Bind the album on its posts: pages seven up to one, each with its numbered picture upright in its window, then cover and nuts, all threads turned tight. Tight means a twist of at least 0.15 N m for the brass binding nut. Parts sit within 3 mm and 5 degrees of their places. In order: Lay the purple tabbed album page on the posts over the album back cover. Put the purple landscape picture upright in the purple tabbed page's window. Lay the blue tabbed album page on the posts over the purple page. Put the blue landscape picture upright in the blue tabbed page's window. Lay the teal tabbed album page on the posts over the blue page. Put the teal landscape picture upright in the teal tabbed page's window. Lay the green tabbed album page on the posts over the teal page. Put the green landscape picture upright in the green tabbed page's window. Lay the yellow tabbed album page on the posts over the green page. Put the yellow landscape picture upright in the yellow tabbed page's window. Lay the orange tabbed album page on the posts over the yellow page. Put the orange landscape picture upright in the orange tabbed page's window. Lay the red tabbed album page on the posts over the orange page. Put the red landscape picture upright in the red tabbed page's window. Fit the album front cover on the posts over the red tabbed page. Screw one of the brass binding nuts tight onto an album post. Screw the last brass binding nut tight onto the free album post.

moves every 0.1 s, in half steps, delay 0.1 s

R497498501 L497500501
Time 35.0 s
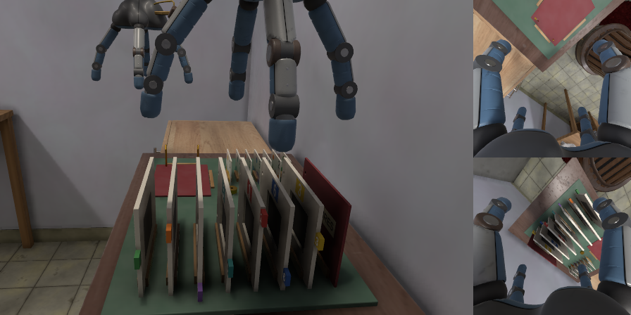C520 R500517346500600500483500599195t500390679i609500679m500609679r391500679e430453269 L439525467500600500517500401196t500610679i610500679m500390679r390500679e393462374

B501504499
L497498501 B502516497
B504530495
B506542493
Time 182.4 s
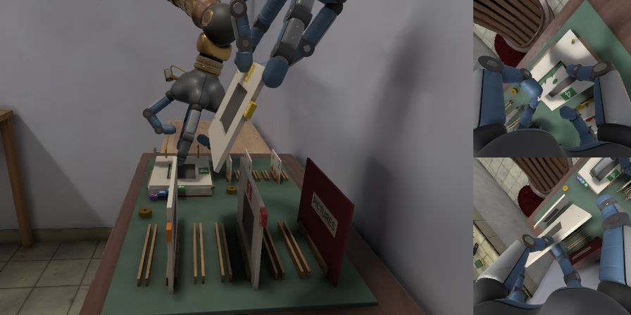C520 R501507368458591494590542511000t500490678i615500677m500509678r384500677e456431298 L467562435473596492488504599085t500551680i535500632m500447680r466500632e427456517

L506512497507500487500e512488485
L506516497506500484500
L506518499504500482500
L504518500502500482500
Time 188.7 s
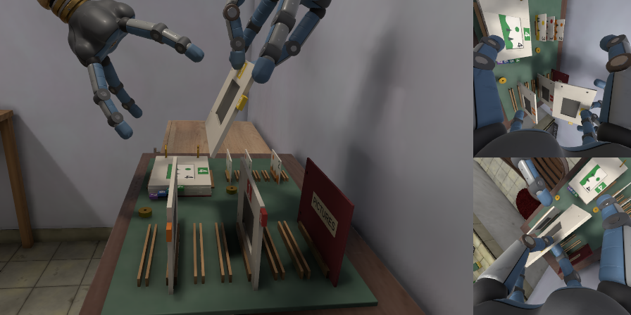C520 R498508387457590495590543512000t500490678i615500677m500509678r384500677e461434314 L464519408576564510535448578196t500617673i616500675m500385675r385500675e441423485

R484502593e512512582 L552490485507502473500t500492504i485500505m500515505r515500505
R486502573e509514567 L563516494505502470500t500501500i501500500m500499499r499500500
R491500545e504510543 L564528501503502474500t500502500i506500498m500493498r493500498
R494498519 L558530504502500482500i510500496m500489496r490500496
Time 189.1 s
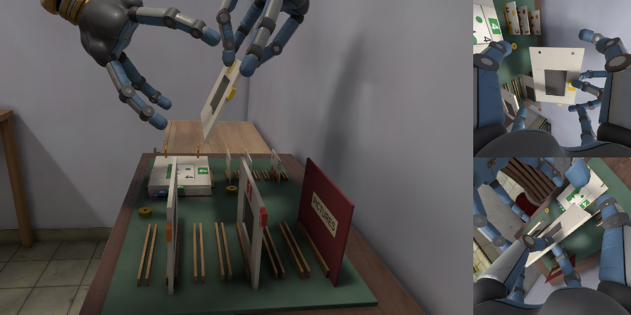C520 R495509406457590494589544513000t500490678i615500677m500509678r384500677e462435328 L477518405587548511525438575196t500615675i611500677m500390677r389500677e443426478

R495498506 L544524503
L532518503
L518510504
L506504503
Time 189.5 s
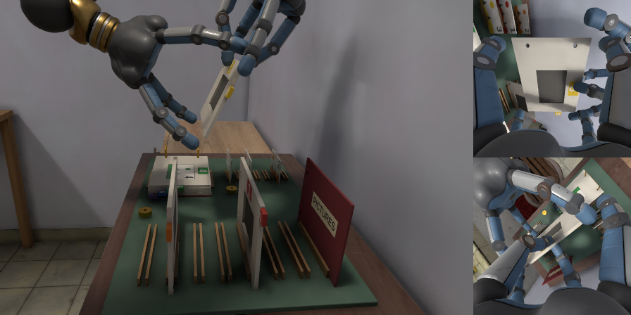C520 R495509407457590494589543513000t500490678i615500677m500509678r384500677e462435328 L486523406590543512521436574196t500618674i618500674m500382674r383500674e444430478

hold
L498500500
hold
hold
L498500500500500498500t500495503i499500501m500502501r501500501
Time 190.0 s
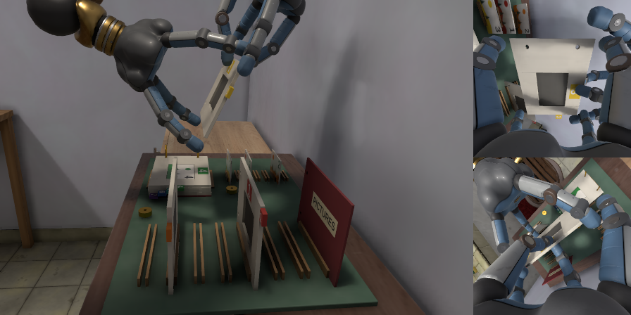C520 R495509408457590494589543513000t500490678i615500677m500509678r384500677e462435328 L487523406589543511521436574196t500618674i618500674m500382674r382500674e444430478

Lt500489504i493500504m500508504r507500504
L498498500500498498500t500486504i488500505m500513505r512500505
L498498500t500491502i488500504r512500504
Li490500501m500509501r510500501
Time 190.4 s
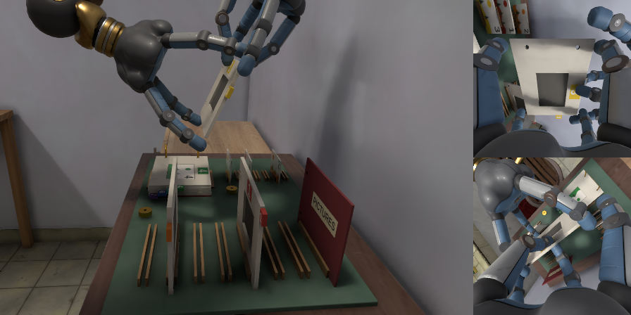C520 R495509408457590494589543513000t500490678i615500677m500509678r384500677e462435328 L487523406590542512520436574195t500605679i609500678m500391678r391500678e444431477

Li489500500m500511500r511500500
Lt500508498i499500500m500501500r501500500
Lt500503500i492501503m499508503r508500503
Lt500495502i482500505m499518505r519500505
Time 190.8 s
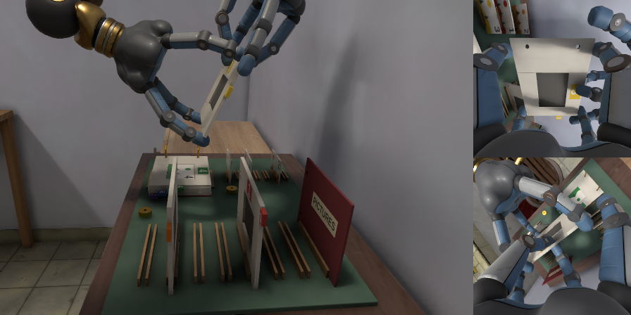C520 R495509408457590494589543513000t500491678i615500677m500509678r384500677e462435328 L487523406590542512520436574193t500608678i603500678m501397678r396500678e444431477

Lt500487504i474500505m499526505r527500505
hold
Li480502503m496522504r524497504
Li481503503
Lr523496504
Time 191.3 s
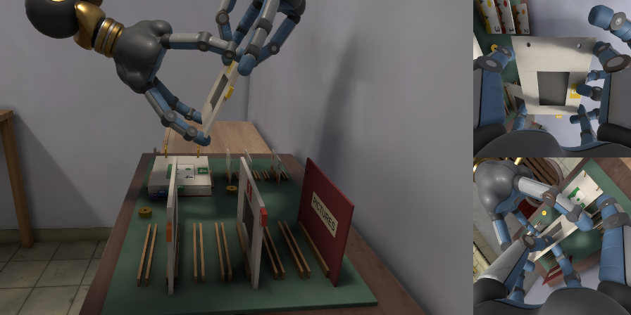C520 R495509408457590494589543513000t500490679i615500677m500510679r384500677e462435328 L487523406590542512520436574186t500606679i597498681m503401681r400502680e444431477

Rt500517490m500477485 Li481504503m495521504
Rt500506497m500492496
Rt500499500m500501500 Li481505503m494522503r523496504
Rt500499500
Rt500498499m500501499
Rt500498499m500501499
R496498500 Li481505503m493521503r523494504
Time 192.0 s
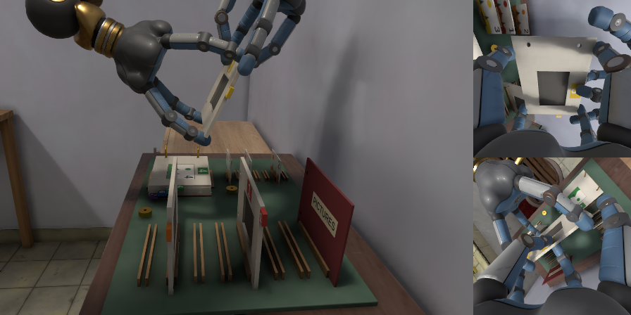C520 R495509408457590494589543513005t500488678i615500677m500513679r384500677e462435328 L487523406590542512520436574186t500607679i597499681m503402681r400502680e444431477

hold
Rm499500500
R498496500
R500492500 Lt500489503i481506503m492520503r523493504
R506482499
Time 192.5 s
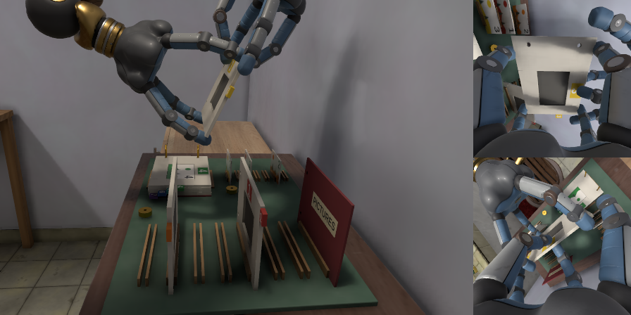C520 R495508407457590494589543513007t500487678i615500677m500513679r384500677e462435328 L487523406590542512520436574186t500607679i597499681m503402681r400502680e444431477

R511474493500500498500 L496500500e500498498
R513476473501500492500i506500497r494500497 L492506503500500502500e500498502
R515486451501500486500t500499501i517500491m500501500r483500491 L487512507499500508500
R516500427502502480500i517500491r478500486e489482427 L480518518498500518500i481507503m491520503r523492504
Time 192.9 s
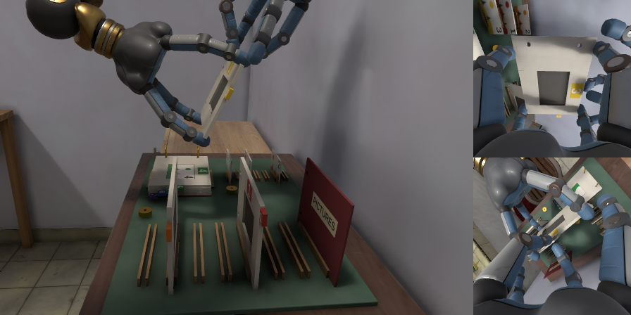C520 R499504402462592495591538513007t500487678i622500674m500513678r377500674e461431322 L486525407589544512521437575186t500607679i597499681m503402681r400502680e444430478

R515512411502502476500i516500490r480500486e482480406 L475522532497500528500
R512518403503500474500i514500490e476484399 L471524547496502540500
R512522403503500474500i512500490r491500493e470490398 L468524557495502548500
R512520405503502472500i508500493e466492402 L466522561495500552500
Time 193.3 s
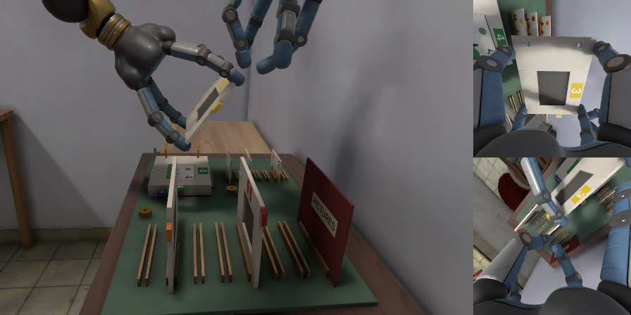C520 R504509381480598497597520513009t500486679i642500661m500514679r357500660e456426299 L480531416573567510538448576186t500607679i597500681m503402681r400502681e438424493

R509522408503502474500e461498406 L466526559495500552500t500488503i481508503m490520503r523491503
R496526419502500478500i503500497r499500499e462502418 L469534551493500552500
R479532435502500482500i503500497e465504430 L475542544492500554500e468502559
R454540461501500488500e471508447 L483554532494500554500e483540549
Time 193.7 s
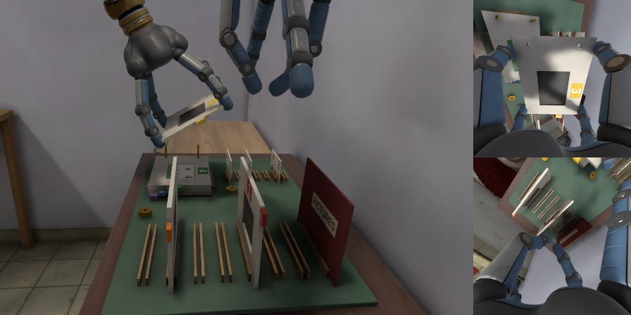C520 R504515364498600500599502513009t500486679i640500662m500514679r354500658e447425279 L472540427542591506554470578186t500607679i597500681m503402681r400502680e429418508

R433546483i503500497e480514462 L486566521493500552500
R420550496i503500497e485520470 L488570515493500546500i481509503m489520503
R413552501500500500500i503500497e488520477 L491566511496500540500
R415550503i503500497e492520483 L491552505497500528500
